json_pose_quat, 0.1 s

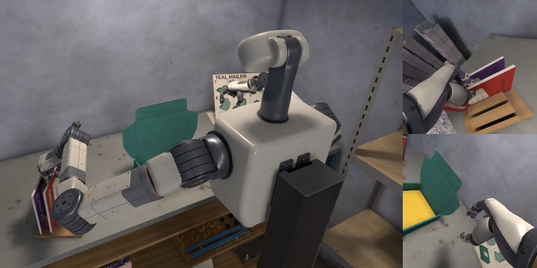R 614 -314 1155, 23 13 -96, 84 48 27, 47, tips 15 16 125, 24 77 125, 7 78 126, -10 40 66, -21 39 59. L 619 451 1029, 15 -8 -99, -46 -89 0, 1, tips 15 -38 124, 24 -53 126, 4 -54 123, -10 -40 61, -21 -40 54. Base. Camera -527 625 1923, 69 -49 -54, -53 -84 8
{"right": {"position": [0.614, -0.314, 1.155], "rotation": [0.069, 0.498, 0.857, 0.115], "gripper": 0.047, "thumb": [0.015, 0.016, 0.125], "index": [0.024, 0.077, 0.125], "middle": [0.007, 0.078, 0.126], "ring": [-0.010, 0.040, 0.066], "little": [-0.021, 0.039, 0.059]}, "left": {"position": [0.619, 0.451, 1.029], "rotation": [0.020, 0.968, -0.238, 0.083], "gripper": 0.001, "thumb": [0.015, -0.038, 0.124], "index": [0.024, -0.053, 0.126], "middle": [0.004, -0.054, 0.123], "ring": [-0.010, -0.040, 0.061], "little": [-0.021, -0.040, 0.054]}, "base": [0.000, 0.000, 0.000]}

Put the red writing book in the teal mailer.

{"right": {"position": [0.613, -0.315, 1.155], "gripper": 0.048, "index": [0.024, 0.078, 0.125], "little": [-0.021, 0.039, 0.060]}, "left": {"position": [0.616, 0.449, 1.074], "rotation": [0.022, 0.967, -0.240, 0.083], "gripper": 0.000, "thumb": [0.021, -0.076, 0.102], "index": [0.018, -0.031, 0.114], "middle": [0.005, -0.038, 0.114], "ring": [-0.010, -0.040, 0.059], "little": [-0.021, -0.040, 0.053]}}
